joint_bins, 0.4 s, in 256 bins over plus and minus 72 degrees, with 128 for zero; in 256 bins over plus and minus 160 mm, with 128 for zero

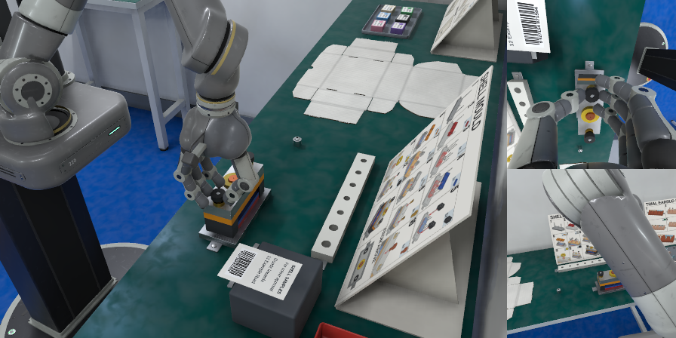R joints -64 37 -78 118 18 76 121, 484 10 115, -8 0 -100, -100 -5 8, 22, tips 0 -22 175, 30 15 176, 0 23 178, -30 14 176. Torso joints 667. Camera 870 -525 670, -40 68 -61, 88 47 -5

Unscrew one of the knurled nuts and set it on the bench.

131 109 145 131 109 108 69 11 128 127 128 128 128 128 128 129 128 128 128 128 128
